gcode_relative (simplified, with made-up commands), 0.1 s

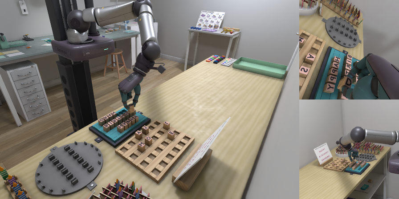R 559 -105 98, 1 0 -100, -21 -98 0, 5, tips 15 34 124, 15 63 125, 7 45 62, -10 42 56, -22 41 51. Camera 1024 -537 503, -55 66 -51, 76 65 2

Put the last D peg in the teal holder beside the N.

G91 G1 X-7.4 Y-2.1 Z0.1 A-0.2 B0.1 C-8.3 S0.0
